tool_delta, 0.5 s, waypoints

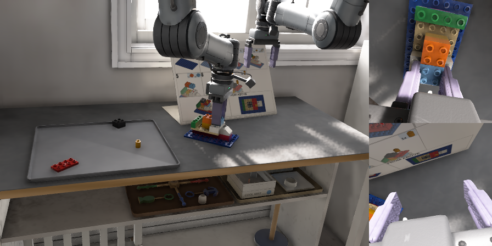R 293 277 1297, 0 100 0, 96 0 30, 94. L 135 415 1076, 0 100 0, 41 0 91, 30. Base. Camera 486, 2 38 93, 100 -6 0

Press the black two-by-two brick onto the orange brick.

R500500499 L501498495500500500510 B500500500
